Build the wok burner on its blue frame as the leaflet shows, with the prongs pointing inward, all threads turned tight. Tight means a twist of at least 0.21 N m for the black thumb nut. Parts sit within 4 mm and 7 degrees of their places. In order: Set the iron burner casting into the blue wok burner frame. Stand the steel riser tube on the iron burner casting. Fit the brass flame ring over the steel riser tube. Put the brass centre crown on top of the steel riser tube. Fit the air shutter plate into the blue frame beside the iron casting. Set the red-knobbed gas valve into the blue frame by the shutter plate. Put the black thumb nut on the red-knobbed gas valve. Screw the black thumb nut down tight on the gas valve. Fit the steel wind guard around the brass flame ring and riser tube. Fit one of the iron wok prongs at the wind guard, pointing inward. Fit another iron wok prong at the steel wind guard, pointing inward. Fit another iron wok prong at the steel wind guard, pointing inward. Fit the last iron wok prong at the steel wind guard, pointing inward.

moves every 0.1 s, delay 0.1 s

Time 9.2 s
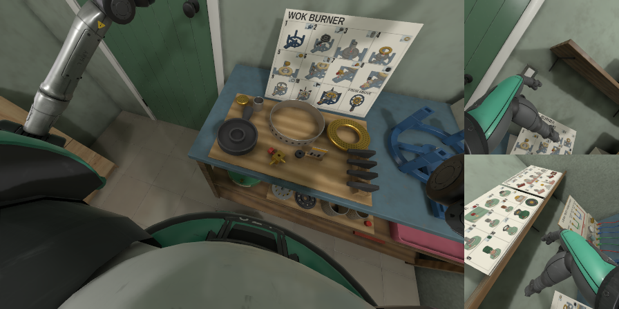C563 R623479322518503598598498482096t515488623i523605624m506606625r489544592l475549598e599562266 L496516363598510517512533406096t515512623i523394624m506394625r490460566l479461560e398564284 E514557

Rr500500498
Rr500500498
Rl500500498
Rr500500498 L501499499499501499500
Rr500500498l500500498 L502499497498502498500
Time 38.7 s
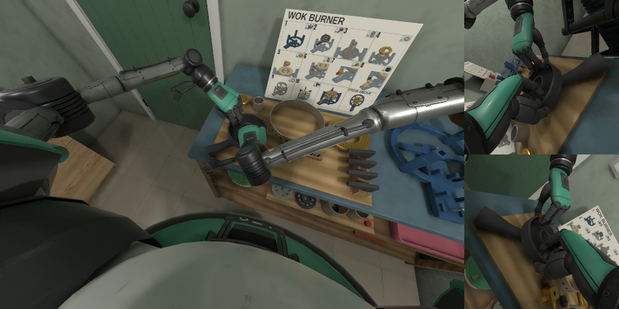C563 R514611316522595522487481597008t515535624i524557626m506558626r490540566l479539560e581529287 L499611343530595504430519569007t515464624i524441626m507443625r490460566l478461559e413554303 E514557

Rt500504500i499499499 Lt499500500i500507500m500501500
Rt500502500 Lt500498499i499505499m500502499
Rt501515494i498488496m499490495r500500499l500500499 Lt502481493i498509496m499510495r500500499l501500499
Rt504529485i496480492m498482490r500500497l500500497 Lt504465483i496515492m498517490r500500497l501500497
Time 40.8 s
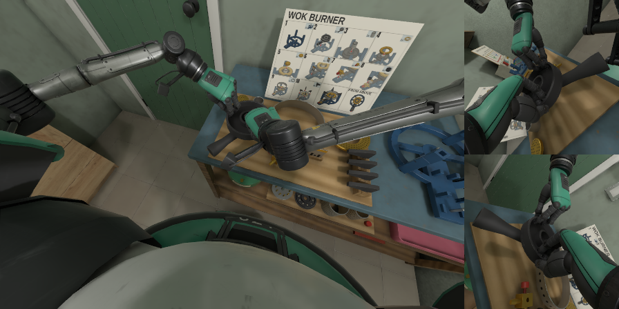C563 R518595316516595526463482591000t515540623i524554626m506555625r490542556l478542551e596515277 L497595339528595511415519549000t516460624i525446625m506446626r490457556l478459551e400546296 E514557

R508486501500488500500e519486480 L497484492500488499500
R508487502500488500500 L497485493500488499500
R507488502500488500500 L497487493500488500500
R506489502500490500500 L498488494501490500500
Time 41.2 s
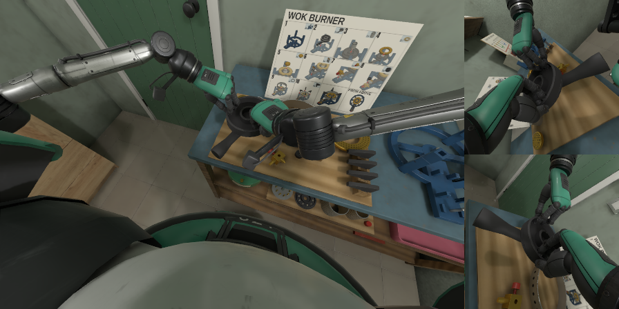C563 R520590317511595528448482583000t515540623i524554626m506555625r490542556l478542551e603510270 L496591336526595515408520534000t516460624i525446625m506446626r490457555l478459551e394543292 E514557

R504492501501494500500 L499491496501494500500
hold
L499496500500499499500
hold
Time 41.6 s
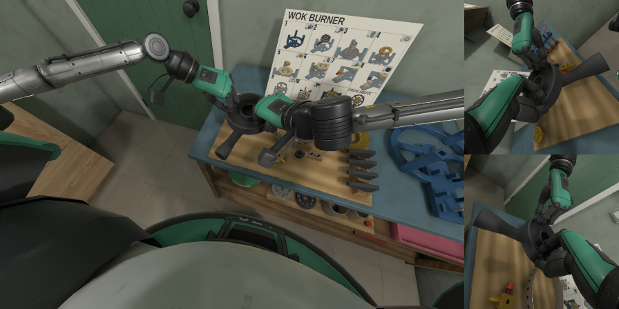C563 R522588318508595529440481578000t515540623i524554626m506554625r490542556l478542551e607508266 L495588335524595518405519525000t516460624i525446625m506446626r490457555l478459551e391541289 E514557

hold
R501498499i493475487m499479488r500501500
B501494497
L500496500 B502484492
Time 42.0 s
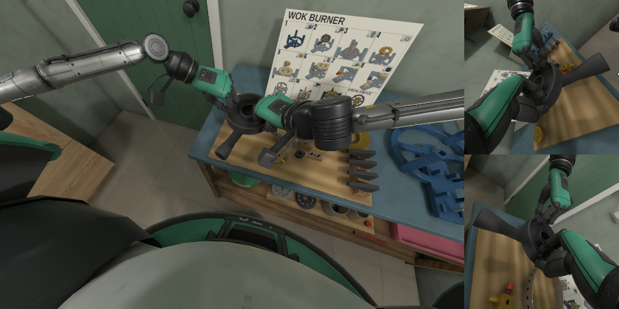C563 R522588318508595529440481578000t515540623i524554626m506555625r490543556l478542551e607508266 L495588334525595518405520525000t516460624i525446625m506446626r490457555l478459551e391541289 E514557

R503498499500500500500 B502472485
B503461479
B504450474
B504442470
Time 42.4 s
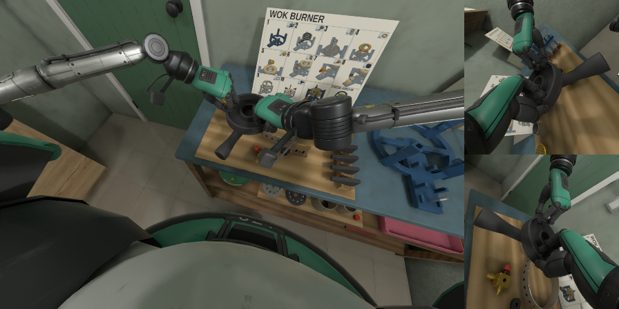C563 R522588318509595529440482578000t515540623i524554626m506554626r490543556l478542551e608508265 L496588334525595517405521525000t516460624i525446625m506446626r490457555l478459551e392541289 E514557

Li493521489l500499500 B504438467
B504435465
B505434465
B504436466
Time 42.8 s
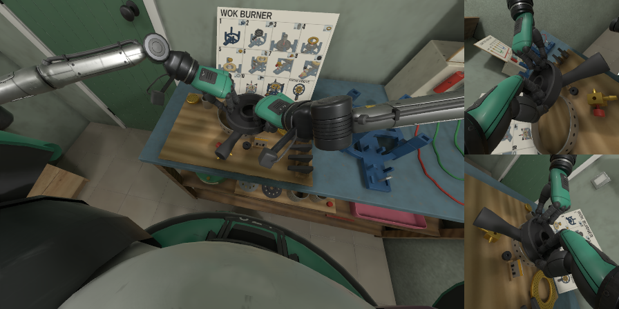C563 R522588318508595529440482578000t515540623i524554626m506554626r490543556l478542551e603508267 L495588334525595517405520525000t515460624i524446625m506446626r490457555l478458551e387541288 E514557

B504440469
B504446472
B504454476
B503465480
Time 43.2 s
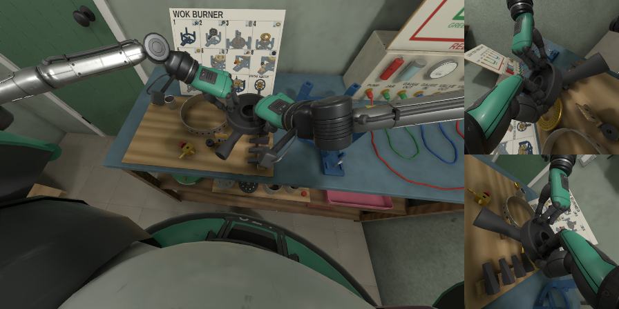C563 R522588318508595529440481578000t515540623i524554626m506554626r490543556l478542551e606508266 L495588334524595517405520525000t515460624i524446625m506446626r490457555l478458551e390541289 E514557

B502476487
B501488493
Lt506460475m498524484
hold
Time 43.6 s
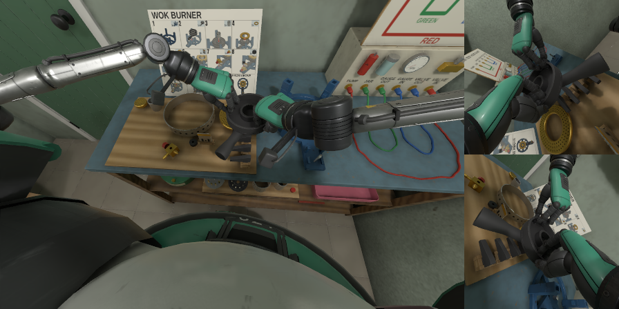C563 R522588318508595529440481578000t515540623i524554626m506554625r490543556l478542551e606508266 L495588334524595517405519525000t515460624i524446625m506446626r490457555l478458551e390541289 E514557

hold
hold
hold
hold
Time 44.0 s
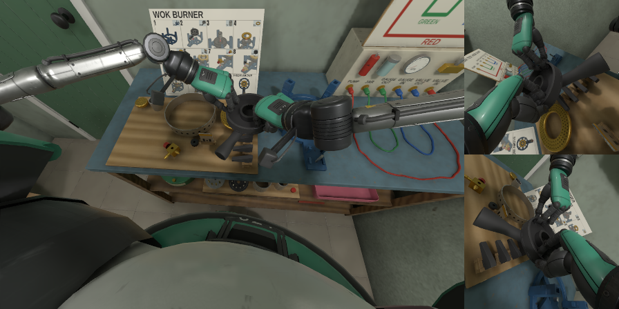C563 R522588318508595529440481578000t515540623i524554626m506554626r490543556l478542551e607508266 L495588334525595517405520525000t515460624i524446625m506446626r490457555l478458551e391541289 E514557

hold
hold
hold
hold
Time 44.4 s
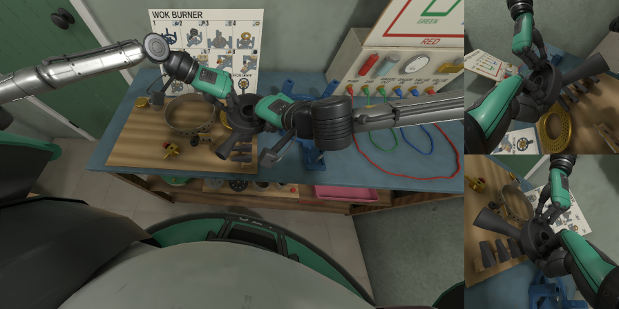C563 R522588318508595529440481578000t515540623i524554626m506554626r490543556l478542551e607508266 L495588334525595517405520525000t515460624i524446625m506446626r490457555l478458551e391541289 E514557

R513492504500497500500 L511491501500497500500
R527486509500494500500 L523486504500494500500
R540481515500492500500e527497460 L535480507500492500500
R545481517500491500500e527503458 L540479508500490500500
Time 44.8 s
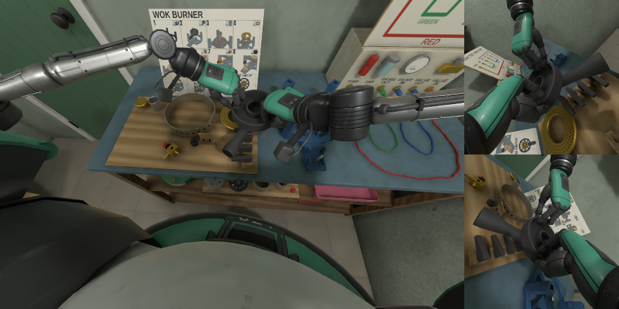C563 R527586320507595529437482575000t515540624i524554626m506554625r490543556l478542551e611507260 L500586335524595518404520522000t515460624i524446625m506446626r490457555l478458551e394541292 E514557

R547482519500490501500e521501461 L542479509501489500500
R546483519500489501500e514499468 L541481509501489500500
R543484519500490500500e510501476 L538483509501490500500
R540487518501491500500e510512482 L536486508500491499500
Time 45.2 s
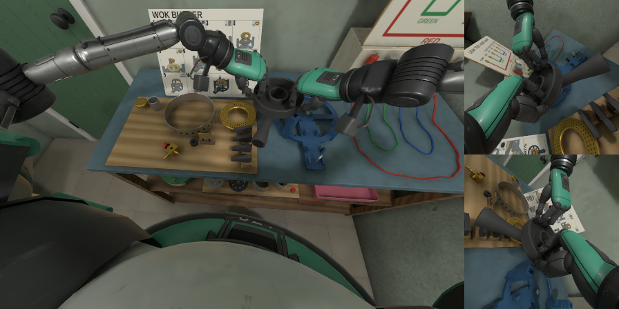C563 R547579329502596529426481565000t515540624i524554626m506554625r490543556l478542551e619507245 L517579340520596521402519506000t515460624i524446625m506446626r490457555l478458551e404541302 E514557

R539490517501490500500e511524486 L537489507500490499500
R543492518500489500500 L540491507501490500500
R546496519500488500500 L544495508501489500500
R546501520500488500500 L544500509501489500500
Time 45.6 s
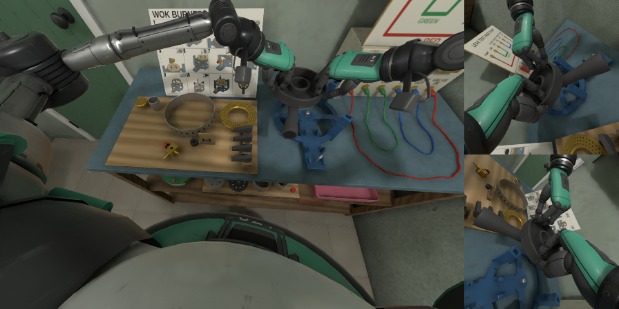C563 R564576337498596529418481555000t515540624i524553626m506554625r490543556l478542551e624515239 L533576343516596524402519493000t515460624i524446625m506446626r490457555l478458551e418540310 E514557

R543509519501489500500 L542508508500489499500
R539517518501490500500 L539517508500490499500e540507507
R533526515500491500500 L533526506501492500500e536511503
R525533511500493500500 L526533504501494500500e529515500
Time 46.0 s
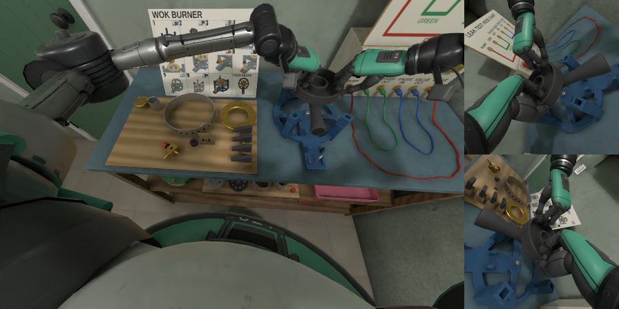C563 R579580344494595529412481544000t515540624i524553626m506554625r490543556l478542551e624523243 L548580347513596525404519480000t515460624i524446625m506446626r490457555l478458551e435542315 E514557

R516537507501495500500i493475486 L517536502501496500500e520518497
R507535503 L509535501500497499500e512517496
R501525500 L503524500e506512497
R498511498500499499500 L500511498
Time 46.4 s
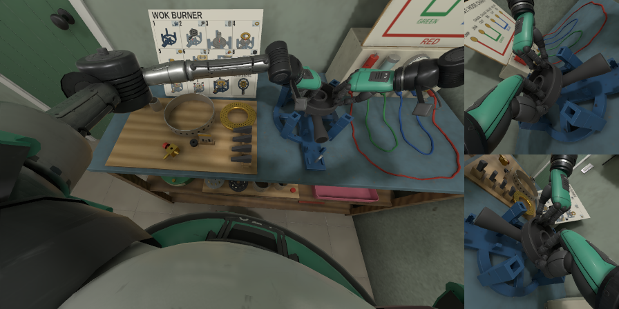C563 R588597348491595529409480537000t515540624i524553626m506553625r490543556l478542551e621531249 L556597349511596526405518474000t515460624i524446625m506446626r490457555l478458551e444549314 E514557

L499500498
hold
R497497498 L499496498501500500500
hold
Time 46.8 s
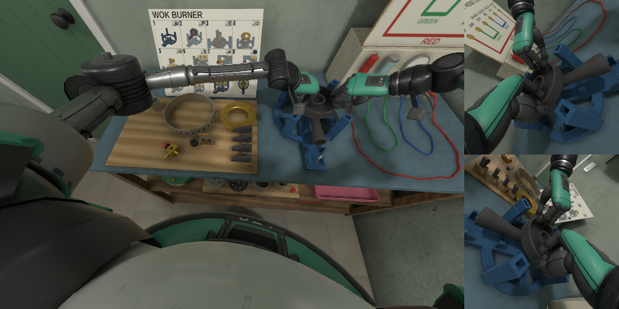C563 R588599348491595529409481537000t515539624i524553626m506553625r490543556l478542551e621532250 L556599349512596526405519474000t515460624i524446625m506446626r490457555l478458551e445550314 E514557

hold
R498501500501499500500 L500501499501499499500
R498504500501498500500 L499504499501498499500
R498504500 L499505498t506460476m497524483
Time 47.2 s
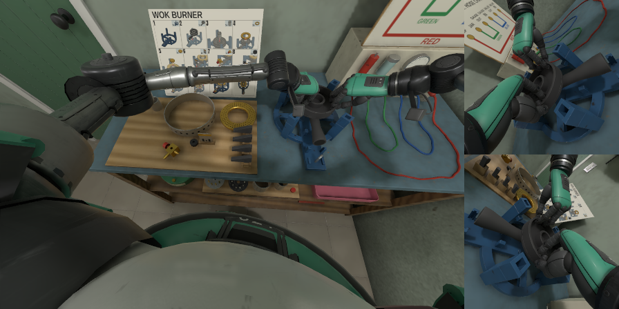C563 R588600349491595529409481536000t515539624i524553626m506553625r490543556l478542551e621533250 L556600349512595528406519473000t515460624i524446625m506446626r490457555l478458551e444551314 E514557

R498502499 L499502499
R498501499e500506499 L500501499
R499502498e500506500 L500501498
R499501498 L500500498
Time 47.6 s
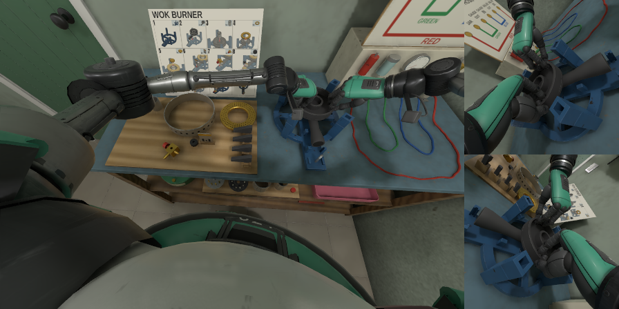C563 R588602349491595529408481535000t515539624i524553626m506553625r490543556l478542551e620534251 L556602349511595528406519472000t515460624i524447625m507447625r490457555l478458551e444552313 E514557

hold
hold
hold
R498503498 L500503498
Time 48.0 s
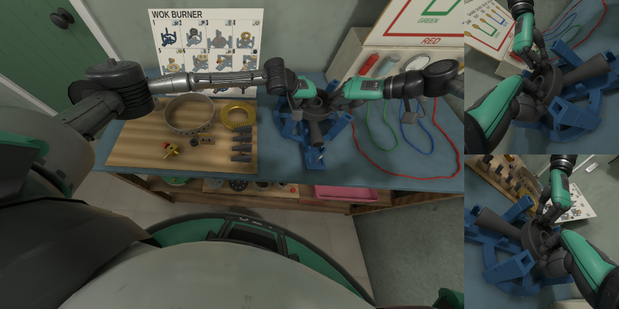C563 R588603349491595529408481535000t515539624i524553626m506553625r490543556l478542551e620535250 L556603349511595528406519472000t515460624i524447625m507446625r490457555l478458551e445553313 E514557

R499509498 L500509498
R499509498 L500509499
R499506500t504532484i495481491m499486492 L500506500t504468484i496515493m497519489
Rt501512496i498493498m500495498 Lt501488496i499505498m499507497
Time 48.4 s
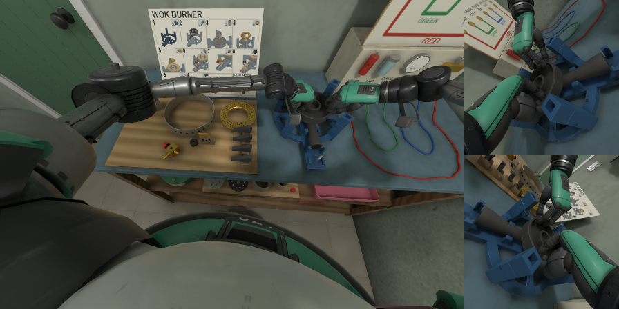C563 R588606349491595529408481535000t515539624i524553626m506553625r490543556l478542551e620537251 L556606349511595528406519472000t515460624i524447625m507446625r490457555l478458551e445554312 E514557

R498499498t500499500i500501500m499500500 Lt500501500i500499500m500499500
Rm498501500 Li500499500
Rt500499499i500502499m499502499 L500499499t500501500i500498500m500498500
Rt500499499i500502499m499503499 Lt500501500i500498500m500498500
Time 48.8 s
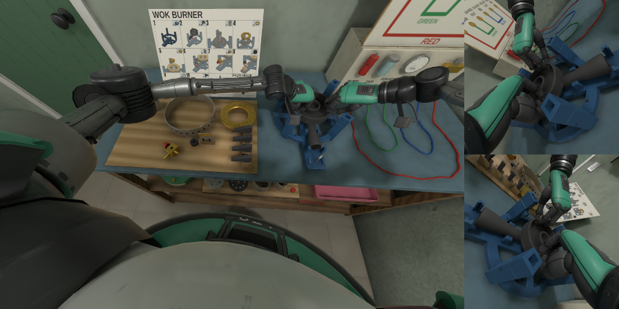C563 R588606349491595529408481535004t515536624i524555626m506554626r490543556l478542551e620537252 L557607349512595528406520472004t515464625i524445625m507445626r490457555l478458551e445555312 E514557

Rt500496500i500507500m500506500r500499501l500499501 Lt500504500i500495500m500494500r500501501l500501501
Rt500494500i500508500m500507500r500500503 Lt500506499i500494500m499494499r500501502l500500503
Rt500496500i500505500r500499504l501498505 Lt500504500r500502506l500501504
Rt500499500r500498507l501499503 Lr500501504l501502506
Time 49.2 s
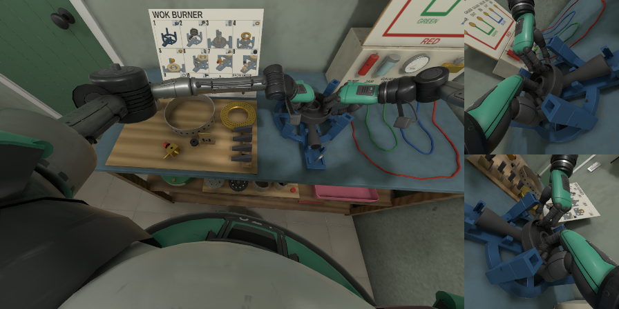C563 R588606349491595529408481535014t515532624i524561625m506560625r490542557l478541551e620537252 L557606349512595528406520472013t515467624i524440625m507440625r490458557l478458552e445555313 E514557

R500492500l501499506 L495492500r500501506
R500478500r500499505 L489478501r500501505l500500502
R500466495500501499500t500498500i500502500m500502500r500500502l500499504 L475472504501501500500t500504500i500495500m500494500r500501503l500500502
R500462486500502497500r500500501e510477481 L458478507502501500500t500510500i499489500m500489500r500500502e460484500
